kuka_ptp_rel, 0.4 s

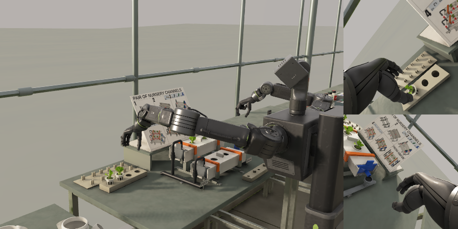R joints 120 82 -107 104 96 -56 2, 523 -377 1056, 13 5 -99, 93 34 14, 27, tips 12 19 104, 20 59 106, 6 60 106, -8 34 56, -18 33 50. L joints 115 49 -121 79 80 -49 39, 661 334 1005, 5 7 -100, -100 -5 -6, 58, tips 13 -4 105, 18 -75 105, 3 -75 105, -10 -75 102, -22 -73 92. Torso joints 673. Base. Camera -517 1382 1545, 65 -72 -24, -74 -67 2

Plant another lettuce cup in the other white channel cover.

R: PTP_REL {A1 0.03, A2 0.00, A3 0.02, A4 0.00, A5 0.02, A6 -0.05, A7 0.00}
R: GRIP(27.5)
L: PTP_REL {A1 -10.11, A2 -0.76, A3 3.09, A4 -18.41, A5 12.19, A6 6.94, A7 -20.16}
L: GRIP(57.7)
